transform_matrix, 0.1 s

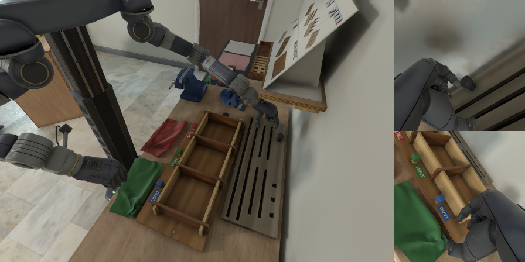R 393 -233 162, 4 4 -100, 67 74 5, 22, tips 15 21 124, 15 73 126, 6 43 74, -10 41 66, -22 39 59. L 658 374 89, 24 8 -97, -92 -28 -26, 39, tips 15 -9 125, 15 -80 125, 6 -44 74, -10 -40 66, -21 -39 59. Base. Camera 774 -312 720, -41 54 -74, 79 62 1
right matrix: -0.737 0.674 0.036 0.393 0.675 0.736 0.038 -0.233 -0.001 0.052 -0.999 0.162; gripper: 0.022; thumb: 0.015 0.021 0.124; index: 0.015 0.073 0.126; middle: 0.006 0.043 0.074; ring: -0.010 0.041 0.066; little: -0.022 0.039 0.059
left matrix: 0.295 -0.924 0.243 0.658 -0.956 -0.284 0.078 0.374 -0.003 -0.255 -0.967 0.089; gripper: 0.039; thumb: 0.015 -0.009 0.125; index: 0.015 -0.080 0.125; middle: 0.006 -0.044 0.074; ring: -0.010 -0.040 0.066; little: -0.021 -0.039 0.059
base: 0.000 0.000 0.000

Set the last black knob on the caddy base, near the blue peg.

right matrix: -0.738 0.674 0.035 0.393 0.675 0.737 0.038 -0.233 -0.001 0.052 -0.999 0.162; gripper: 0.023; index: 0.015 0.074 0.126; little: -0.021 0.039 0.059
left matrix: 0.295 -0.924 0.242 0.684 -0.956 -0.284 0.077 0.382 -0.002 -0.254 -0.967 0.080; gripper: 0.035; thumb: 0.015 -0.012 0.124; index: 0.015 -0.078 0.125; ring: -0.010 -0.041 0.066
